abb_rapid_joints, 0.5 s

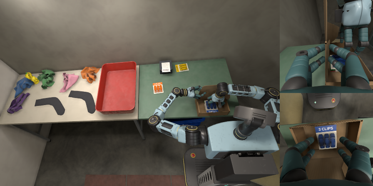R joints 76 19 -77 108 78 -101 1, 400 1 131, 2 1 -100, 7 100 1, 63, tips 19 -38 131, 19 41 131, -19 40 131, -19 -40 131. L joints 44 58 -57 101 143 -50 -3, 482 78 167, 6 -98 -21, -99 -3 -14, 5, tips 19 13 130, 19 -8 128, -19 -9 129, -19 11 129. Torso joints 665. Base. Camera -209 392 1390, 50 13 -85, 1 -99 -15
T_ROB_R: MoveAbsJ [76.5,18.8,-77.1,107.9,78.4,-101.2,0.5], vmax, fine, tool0;
T_ROB_R: g_MoveTo 62.7;
T_ROB_R: Set_thumb [18.6,-38.3,131.3];
T_ROB_R: Set_index [18.6,40.6,131.3];
T_ROB_R: Set_middle [-18.6,40.0,131.2];
T_ROB_R: Set_ring [-18.6,-40.4,131.3];
T_ROB_L: MoveAbsJ [43.6,57.7,-56.6,101.3,142.9,-49.5,-2.7], vmax, fine, tool0;
T_ROB_L: g_MoveTo 4.9;
T_ROB_L: Set_thumb [18.7,12.8,129.5];
T_ROB_L: Set_index [18.6,-8.3,128.5];
T_ROB_L: Set_middle [-18.6,-8.6,128.8];
T_ROB_L: Set_ring [-18.6,10.8,129.4];
Set_torso [664.9];
Set_base [0.0,0.0,0.0];

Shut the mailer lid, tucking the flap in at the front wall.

T_ROB_R: MoveAbsJ [93.4,19.5,-75.6,109.9,95.1,-102.0,29.7], vmax, fine, tool0;
T_ROB_R: g_MoveTo 22.1;
T_ROB_R: Set_thumb [18.6,-17.8,128.3];
T_ROB_R: Set_index [18.6,13.1,126.3];
T_ROB_R: Set_middle [-18.6,12.1,126.2];
T_ROB_R: Set_ring [-18.6,-12.6,126.3];
T_ROB_L: MoveAbsJ [44.4,57.9,-57.6,101.3,143.6,-49.2,-3.3], vmax, fine, tool0;
T_ROB_L: g_MoveTo 3.6;
T_ROB_L: Set_thumb [18.7,13.6,129.4];
T_ROB_L: Set_index [18.6,-6.3,127.4];
T_ROB_L: Set_middle [-18.6,-6.5,127.6];
T_ROB_L: Set_ring [-18.6,6.8,127.4];
Set_base [0.0,-0.2,0.0];
